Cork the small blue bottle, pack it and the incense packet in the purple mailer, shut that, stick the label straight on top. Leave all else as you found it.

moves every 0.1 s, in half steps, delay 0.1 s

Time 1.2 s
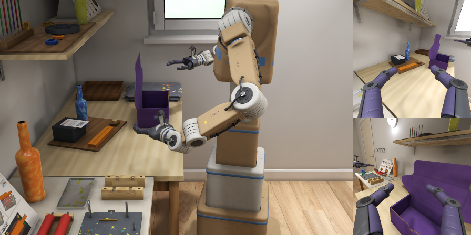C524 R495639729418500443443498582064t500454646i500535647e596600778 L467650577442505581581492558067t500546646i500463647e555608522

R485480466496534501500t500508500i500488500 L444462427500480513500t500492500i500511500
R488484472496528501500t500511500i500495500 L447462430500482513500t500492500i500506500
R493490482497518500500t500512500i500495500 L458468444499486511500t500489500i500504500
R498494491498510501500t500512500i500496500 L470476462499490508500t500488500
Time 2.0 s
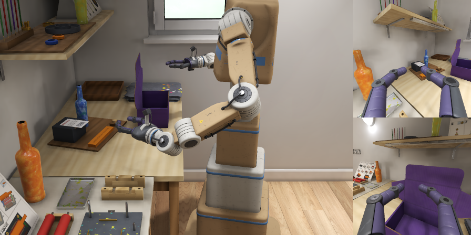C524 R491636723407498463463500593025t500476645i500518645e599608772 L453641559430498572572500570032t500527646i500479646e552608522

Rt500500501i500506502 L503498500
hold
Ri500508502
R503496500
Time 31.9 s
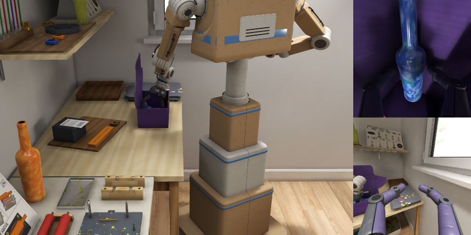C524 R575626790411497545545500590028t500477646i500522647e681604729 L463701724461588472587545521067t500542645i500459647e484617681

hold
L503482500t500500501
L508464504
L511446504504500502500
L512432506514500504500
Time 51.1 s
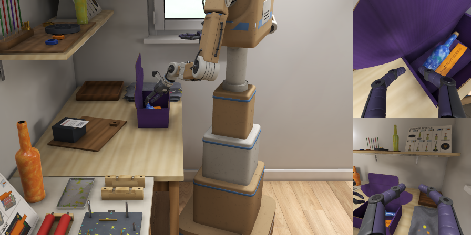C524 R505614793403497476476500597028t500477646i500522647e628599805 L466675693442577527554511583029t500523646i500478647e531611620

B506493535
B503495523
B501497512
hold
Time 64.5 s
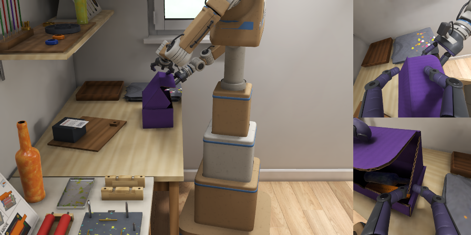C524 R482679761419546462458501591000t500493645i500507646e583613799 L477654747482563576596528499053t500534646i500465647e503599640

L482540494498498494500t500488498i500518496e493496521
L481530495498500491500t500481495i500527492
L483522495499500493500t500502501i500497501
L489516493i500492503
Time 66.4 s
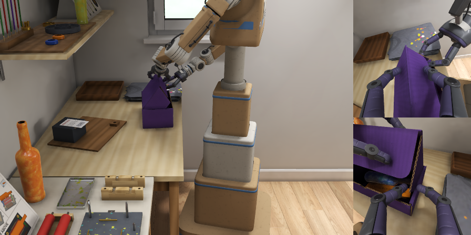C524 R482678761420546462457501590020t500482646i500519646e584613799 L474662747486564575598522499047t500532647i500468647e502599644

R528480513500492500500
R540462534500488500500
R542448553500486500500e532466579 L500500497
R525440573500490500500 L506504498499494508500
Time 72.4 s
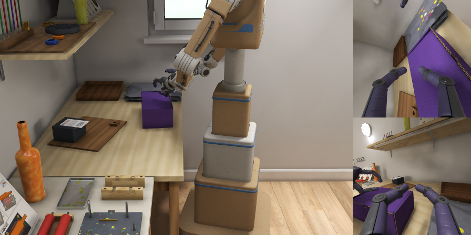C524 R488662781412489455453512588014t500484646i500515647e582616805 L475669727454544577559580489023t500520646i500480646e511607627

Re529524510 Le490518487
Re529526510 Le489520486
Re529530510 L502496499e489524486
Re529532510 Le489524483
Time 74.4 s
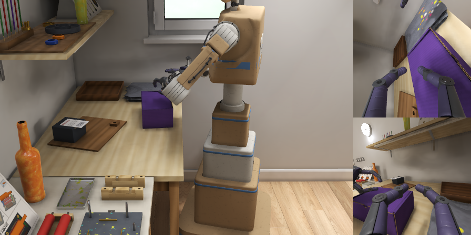C524 R488662781412489455454512588014t500484646i500515647e605650816 L475669727454544577559580489023t500520646i500480646e499635615

Re506532511 Le483522498
Re505534509 Le482522499
R502498499e503530508 L502498499e483518501
Re501524507 Le486512501
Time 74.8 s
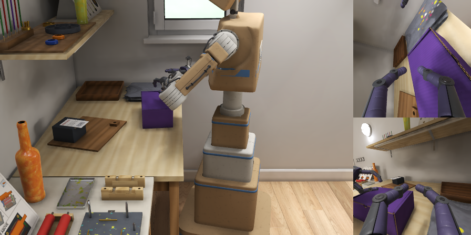C524 R488662781412489455454512588014t500484646i500515647e606656818 L475669727454544577559580489023t500520646i500480646e495640615

Re501518507 Le488508502
Re501516504 Le490506500
L502500499
Re500510503 Le494504502
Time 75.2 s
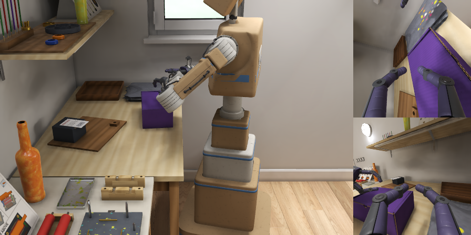C524 R488662781412489455453512588014t500484646i500515647e606659819 L475669727454544577559580489023t500520646i500480646e493641615

R503500498
hold
hold
R502498499
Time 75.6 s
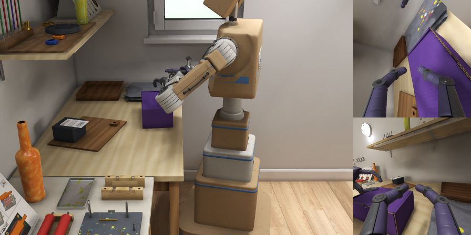C524 R488662781412489455453512588014t500484646i500515647e606660819 L475669727454544577559580489023t500520646i500480646e493641615

hold
hold
B500502500
B501511500
B502525500
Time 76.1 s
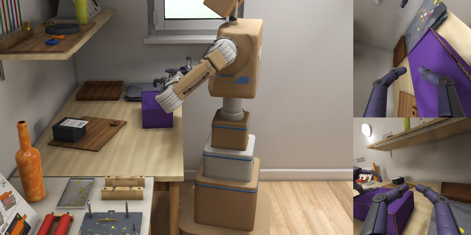C524 R488662781412489455453512588014t500484646i500515647e606660817 L474669726454544577559580489023t500520646i500480646e492641613

B503540500
B503552499
B504558499
B505561499
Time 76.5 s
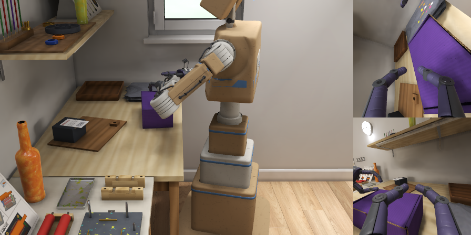C524 R482662764412489455453512588014t500484646i500515647e601660804 L469669709454544577559580489023t500520646i500480646e488641600

B504558499
B503551499
B503543500
B502529500
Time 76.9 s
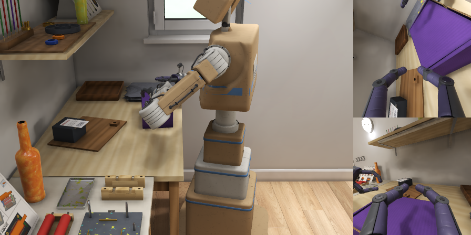C524 R475662742411489455454511588014t500484646i500515647e594660781 L461669688454544577559580489023t500520646i500480646e480641578

B501513500
hold
hold
hold
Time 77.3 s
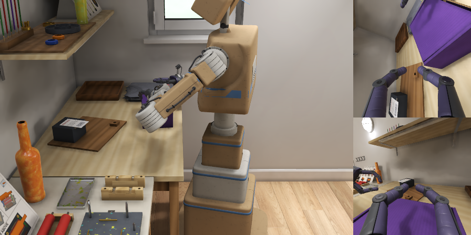C524 R473662738411489455454512588014t500484646i500515647e592660774 L460669684454544577559580489023t500520646i500480646e477642571

hold
hold
hold
hold
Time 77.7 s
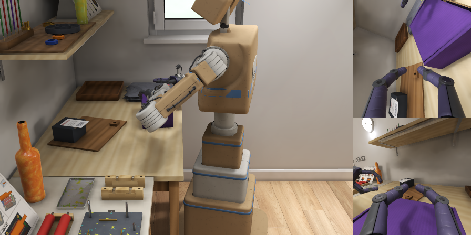C524 R473662737411489455454512588014t500484646i500515647e592660774 L460669683454544577559580489023t500520646i500480646e477641571

L492498486499502506500
L478500472502504512500
L459504451501506520500
L442506434502508529500
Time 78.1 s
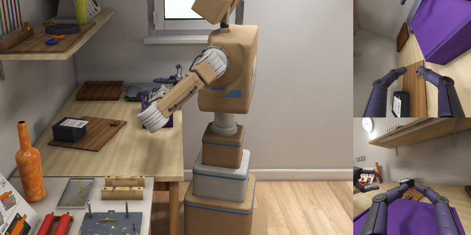C524 R473662737411489455454512588014t500484646i500515647e592660774 L455670678453541578552585487023t500520646i500480646e480640564

L432508424503510533500
L430508422502512534500
L426510423501512533500
L421510427501510530500e510472471
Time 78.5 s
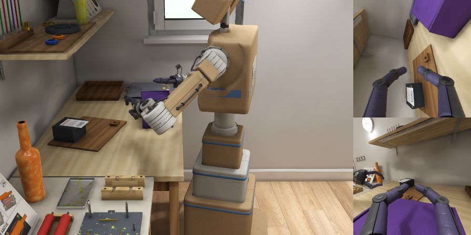C524 R473662737411489455454512588014t500484646i500515647e592660774 L439672662451528583529595485023t500520646i500480646e487634552

L419514434500510526500
L414516441497510522500
L416518452497508515500
L415522461496506508500
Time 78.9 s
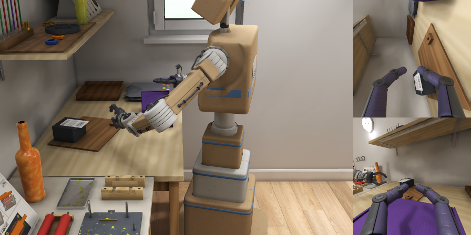C524 R473662737411489455454512588014t500484646i500515647e592660774 L421676649453521586513598482023t500520646i500480646e486632552

L416524472495504504500
L417524482493502501500
L419524485492502496500
L422524486492502496500
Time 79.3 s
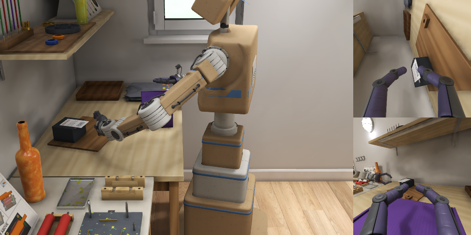C524 R473662737411489455454512588014t500484646i500515647e592660774 L403682645456524586511597478023t500520646i500480646e479634561

L439518487493500498500
L457512491493498498500
L481504495496498498500
hold
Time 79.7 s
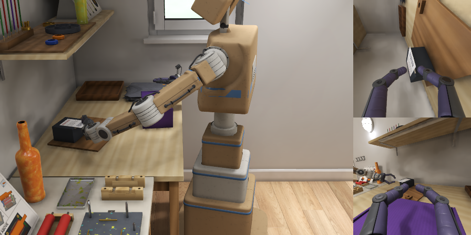C524 R473662737411489455454512588014t500484646i500515647e592660774 L394685643457528586513596475023t500520646i500480646e474635569

hold
L502496499
L500498500
L499500506
L497502512
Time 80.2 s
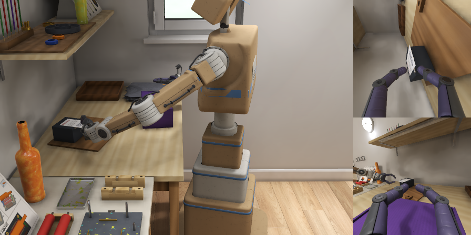C524 R473662737411489455454512588014t500484646i500515647e592660774 L393685643457529585513596475023t500520646i500480646e474635570

L494504518
L492504522
L490506523
L490506523
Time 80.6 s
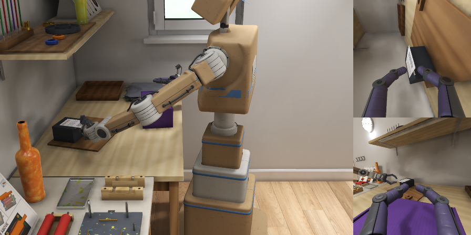C524 R473662737411489455454512588014t500484646i500515647e592660774 L392686646457528586513596475023t500520646i500480646e473636574

L490508523
L490506523
L493504521
L496502514
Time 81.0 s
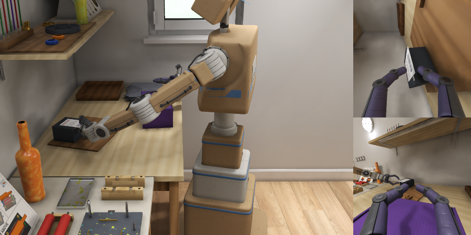C524 R473662737411489455454512588014t500484646i500515647e592660774 L389688651457528586513596475023t500520646i500480646e471638582

L498500507500498500500
hold
hold
Lt500495500i500504500
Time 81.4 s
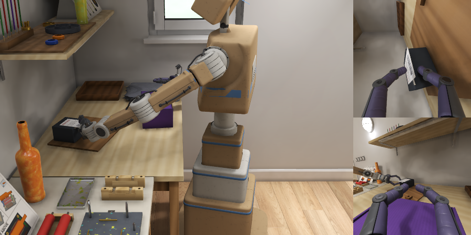C524 R473662737411489455454512588014t500484646i500515647e592660774 L388689654456528585513596475023t500520646i500480646e470639585

hold
Lt500494500i500504500
Lt500494500i500505500
Lt500495500
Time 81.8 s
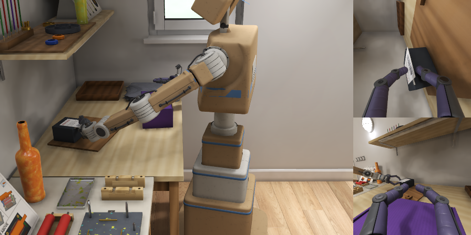C524 R473662737411489455454512588014t500484646i500515647e592660774 L388689654456528585513596475015t500515646i500484646e470639585

Lt500495500i500505500
Lt500495500i500505500
Lt500495500i500505500
Lt500495500i500505500
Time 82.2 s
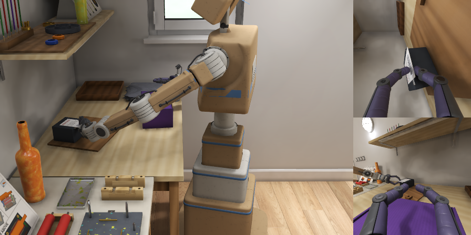C524 R473662737411489455454512588014t500484646i500515647e592660774 L388689654456529585513596475003t500508646i500489647e470639585

Lt500497500i500505500
Lt500497499i500504499
Lt500493496i500511495
Lt500488493i500517491
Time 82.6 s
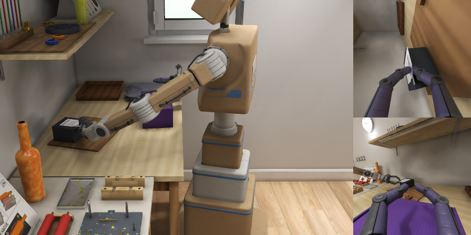C524 R473662737411489455454512588014t500484646i500515647e592660774 L388689653456528585513596475000t500506647i500491647e470639585

Lt500487493i500519490
Lt500486493i500519490
Lt500487494
hold
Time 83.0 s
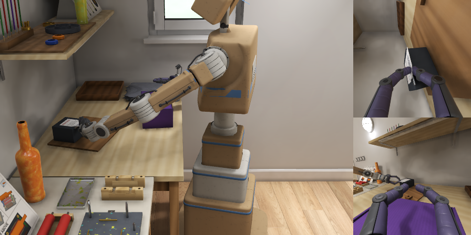C524 R473662737411489455454512588014t500484646i500515647e592660774 L388689654456528585513596475000t500505646i500492646e470639585

hold
hold
L502488499497500492500
L500478500496500485500
L497470500494500479500
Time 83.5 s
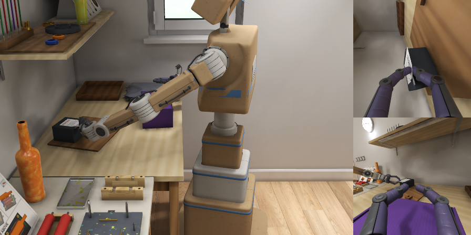C524 R473662737411489455454512588014t500484646i500515647e592660774 L388689654457530585515595474000t500504646i500492646e470638584

L497466500494500477500
L496462501494500479500
L493464501494500479500
L487458503495500481500
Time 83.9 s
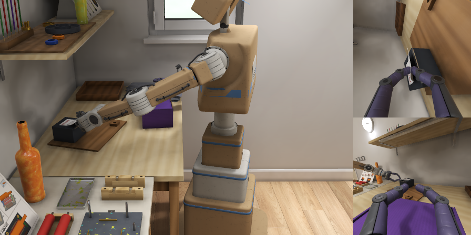C524 R473662737411489455454512588014t500484646i500515647e592660774 L387682654462541583531590470000t500504646i500492646e466628583

L482450507495500481500
L485446510495500481500
L492446516498496481500
L517464522504490486500
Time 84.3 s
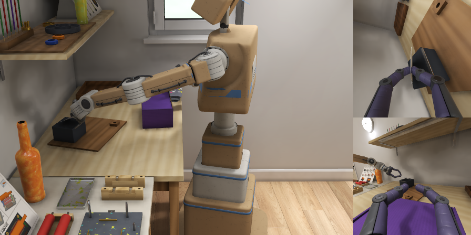C524 R473662737411489455454512588014t500484646i500515647e592660774 L383674655468548582542585467000t500504646i500492646e462621589

L544482526511484494500
L565492527515480503500
L580498533520476509500
L590502539523474510500
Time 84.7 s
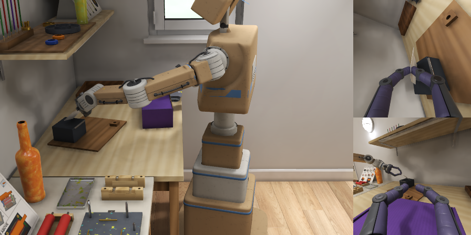C524 R473662737411489455454512588014t500484646i500515647e592660774 L392670661460543581549585480000t500504646i500492646e469627573

L590504539523474510500
L573504531519480508500
L553504522515484506500
L527500512510492503500
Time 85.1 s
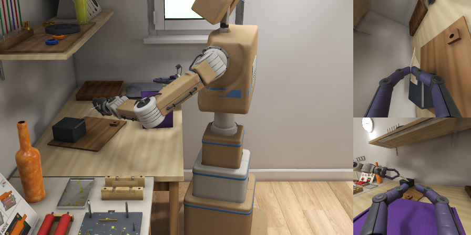C524 R473662737411489455454512588014t500484646i500515647e592660774 L407670668445530578547588498000t500504646i500492646e476637567

L512500506504498502500
L504498502
hold
hold
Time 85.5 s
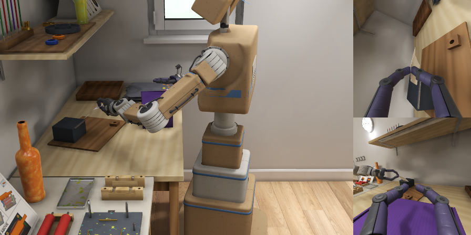C524 R473662737411489455454512588014t500484646i500515647e592660774 L410671669442527577545589503000t500504646i500492646e479640567

hold
B499498503
B495491513
B489480529
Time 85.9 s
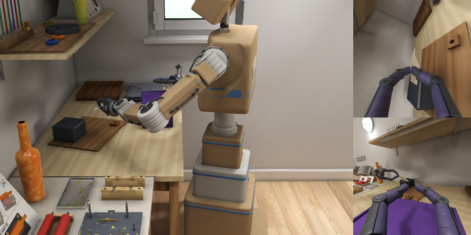C524 R473662737412489454453512587014t500484646i500515647e591660776 L410671668441526576545589504000t500504646i500492646e481640567

B483468546
B478459559
B476454566
B475451570
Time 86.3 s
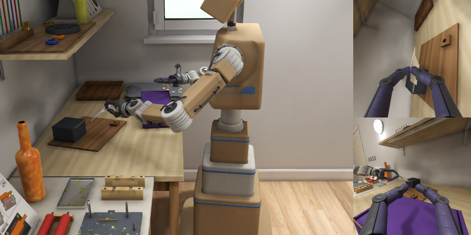C524 R475662736421489440439511578014t500484646i500515647e585660794 L425671658429526566544589511000t500504646i500492646e510640570

B477454565
B479460556
B483470544
B489481528
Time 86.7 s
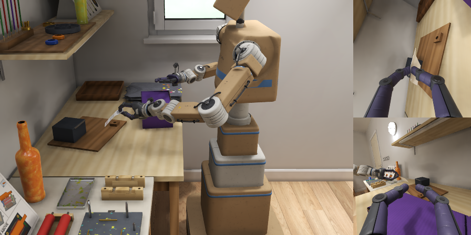C524 R476662737431489429428512568014t500484646i500515647e577660808 L438671652420527554542589518000t500504646i500492646e533640576

hold
hold
hold
hold
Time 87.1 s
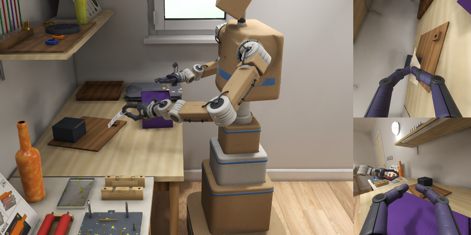C524 R476662736433489426426512566014t500484646i500515647e574660813 L441671650418527551541589519000t500504646i500492646e542640579

hold
hold
hold
R499494506497490502500 L507494515499502498500
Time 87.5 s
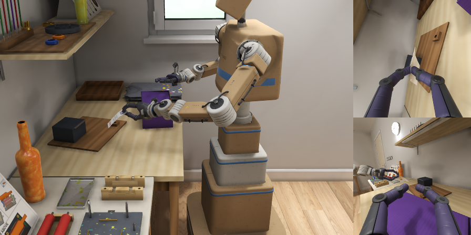C524 R477662736433489426426512566014t500484646i500515647e574660813 L442671650418526551541589519000t500504646i500492646e542640579

R496492514495480507500 L513490533499504496500
R492490522493472508500 L525486560497508492500
R492488525493468508500 L532482582497510490500
R493486526492466509500 L536478594496512488500
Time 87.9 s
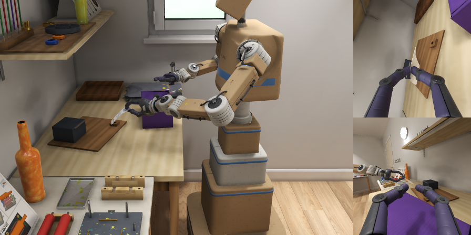C524 R476660739446483418416511553014t500484646i500515647e568658816 L445669659422531554545588516000t500504646i500492646e540640581

R491486527492464509500 L536478597494514487500e456488535
R490486526492464509500 L537478598494514487500e450484540
R489486524492464509500 L537478598494514487500
R489486522495464509500 L540478598494514487500
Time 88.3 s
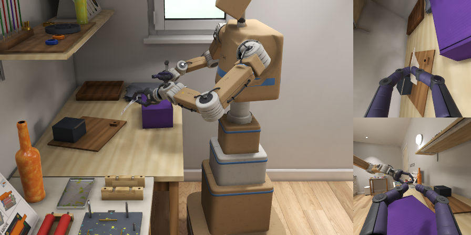C524 R474658745469475408405507530014t500484646i500515647e554653820 L453666680430539560554583508000t500504646i500492646e532639587

R487486518497464510500 L540476598496512488500
R484486515503464510500 L540478596498512488500
R480486513509466511500 L540476596498510488500e456482571
R476488509517468509500 L542476592504506492500e466488570
